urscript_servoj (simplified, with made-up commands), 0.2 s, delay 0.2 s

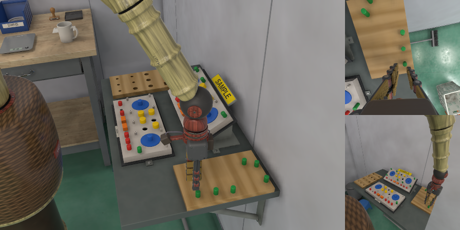R joints 12 37 38 75 0 30 -14, 620 -120 81, -2 0 -100, 3 -100 -1, 26. Torso joints 430. Base. Camera 547 -825 848, 2 80 -60, 100 -6 -4
servoj([0.2024, 0.6539, 0.6664, 1.3157, 0.0039, 0.5166, -0.2368])
rq_move(205)
set_torso([0.430])
set_base([0.000, 0.000, 0.0000])

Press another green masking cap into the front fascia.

servoj([0.2160, 0.6943, 0.6615, 1.2802, 0.0049, 0.5059, -0.2608])
set_base([0.000, 0.000, -0.0002])
